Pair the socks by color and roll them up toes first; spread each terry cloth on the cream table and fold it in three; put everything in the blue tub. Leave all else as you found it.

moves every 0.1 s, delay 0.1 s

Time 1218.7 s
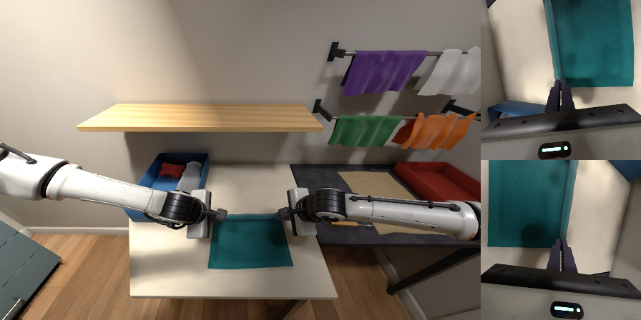C538 R535634335477586545498453588004e616555275 L479634334521586546502547411004e402536292 E500538

R500510492503500500500e503516490 L500510491504500500500
R501508495503500500500e502512492 L499508494
R501505497e501507495 L500505497
L500502499501500501500
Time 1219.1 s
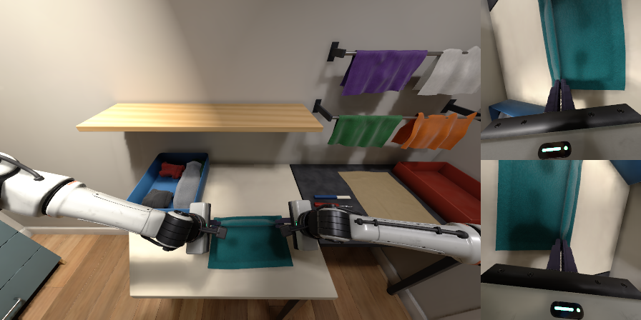C538 R535638331476583550498448585004e618562270 L479638330521583551502552415004e401542291 E500538

R500500500
L500500500500500500500
hold
R500500500500500500527 L500500501500500500527
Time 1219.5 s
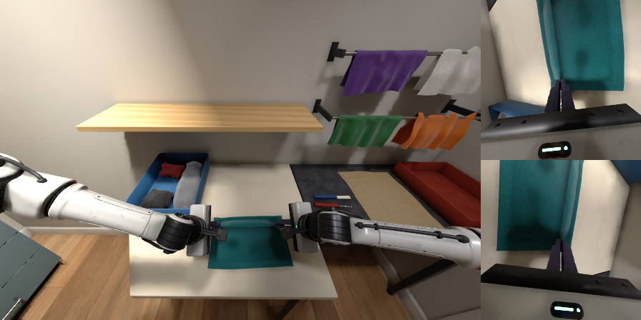C538 R535639331476583551498447585004e618563269 L479639330521583551502552415004e402542292 E500538

L500500500
hold
hold
hold
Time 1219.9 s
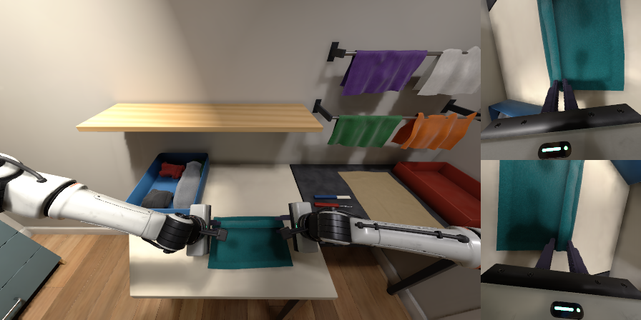C538 R535638331476583551498447585031e618563269 L479639330521583551501552415023e402542292 E500538

hold
hold
hold
hold
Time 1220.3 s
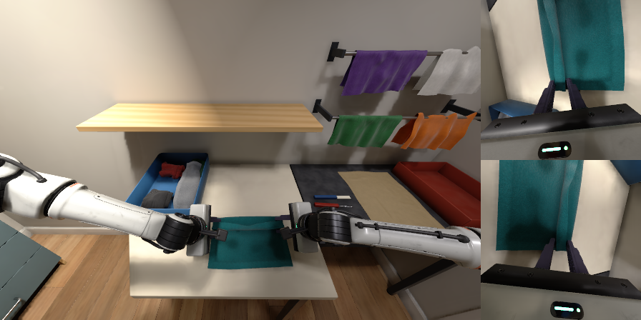C538 R535638331476583551498447585031e618563269 L479638330521583552501552415031e402542292 E500538

R500498498 L500497498
R500495495e502503496 L500494495500500499500
R500494489498500500500e503506493 L500494489499500499500
R500496483496500500500e502507492 L501496484496500500500
R501496481494500499500e503505493 L501496481494500500500
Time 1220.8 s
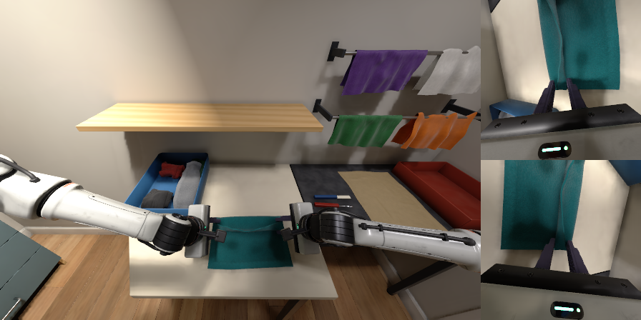C538 R535637328476583550498448586031e619564268 L479636327522583551502552414031e400541291 E500538

R501495481492500499500e501502497 L501495480492500500500e499487500
R500493481490500500500e501494502 L500493481490500500500e499482500
R500492480488500500500 L500492481488500500500e500482499
R501494481487500500500 L500494481487500500500e500482499
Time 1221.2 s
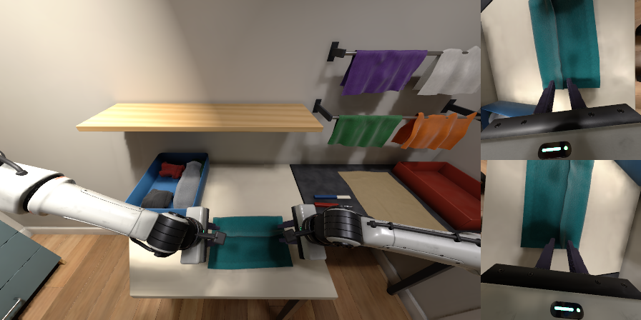C538 R535634320477589540498459591031e620564266 L480634319522589541502541409031e400536291 E500538

R500497482486500500500 L501497481486500499500
R501500482485500499500 L501500481485500499500
R500501483485500499500 L500501483485500500500
R500502483486500500500 L500503483486500500500
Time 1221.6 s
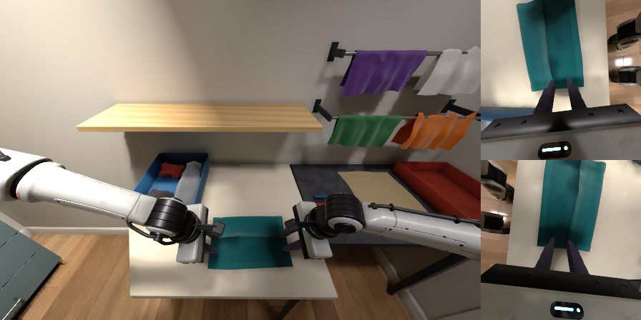C538 R536633312477595520498479598031e620561268 L480633310522595521502521402031e400530290 E500538

R501503484488500500500 L500505484487500500500
R502506487491500500500 L499506486490500500500
R502507491493500500500 L498506491494500499500
R502505495 L498505495497500500500
